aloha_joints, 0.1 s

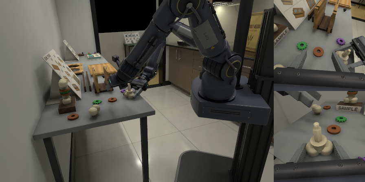R joints -11 65 1 99 113 39 10, 511 122 839, 31 86 -41, 94 -34 0, 69. L joints 43 32 27 112 67 18 52, 541 228 927, 63 -51 -58, -61 -79 4, 68. Torso joints 504. Base. Camera 138 950 1206, 34 -87 -36, -94 -35 -5
[0.747, 0.564, 0.478, 1.948, 1.167, 0.314, 0.905, 0.62, -0.199, 1.143, 0.011, 1.736, 1.964, 0.685, 0.169, 0.62, 0.504, 0.000, 0.000, 0.000]

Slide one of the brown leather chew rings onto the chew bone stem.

[0.545, 0.677, 0.318, 1.798, 0.970, 0.356, 1.060, 0.62, -0.199, 1.143, 0.011, 1.736, 1.963, 0.686, 0.169, 0.54, 0.504, 0.000, 0.000, 0.000]
